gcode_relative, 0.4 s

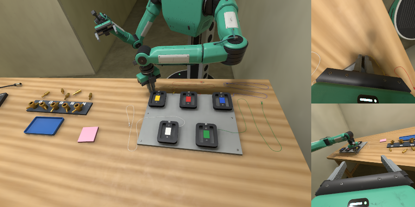R 574 -227 186, 39 91 -16, 90 -41 -14, 110. L 636 209 12, 0 3 -100, -98 21 0, 10. Camera 1006 721 586, -40 -55 -74, -70 70 -13

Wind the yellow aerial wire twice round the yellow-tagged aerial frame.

T1 G91 G1 X-0.5 Y-3.8 Z-0.3 A-0.1 B0.1 C-0.2 S110.0
T2 G91 G1 X9.3 Y-15.5 Z0.3 A0.2 B0.1 C6.6 S9.0
